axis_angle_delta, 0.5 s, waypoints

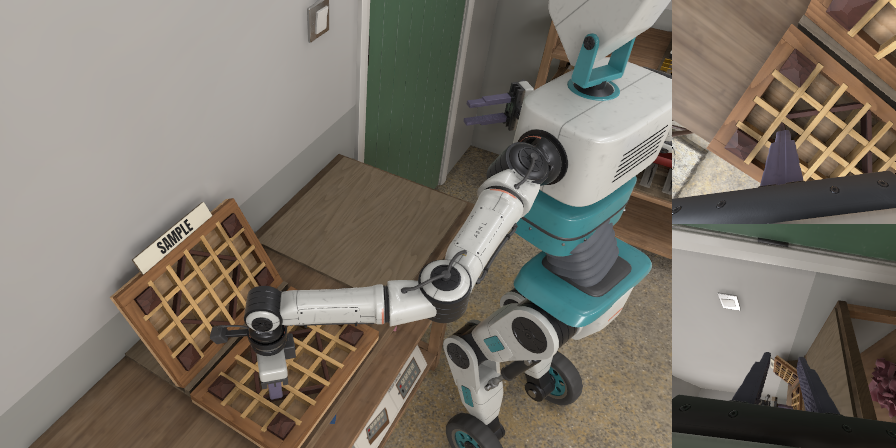R 420 -86 196, 42 91 0, 1 0 -100, 45. L 133 777 42, 0 0 -100, 89 -45 0, 0. Base. Camera -425 1073 1070, 57 -46 -68, -63 -78 0

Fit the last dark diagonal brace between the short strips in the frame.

right position: 0.0 0.0 0.0
left position: -0.7 -1.0 4.4; rotation: 0.60 0.79 0.11 0.2
base: 0.0 0.0 0.0
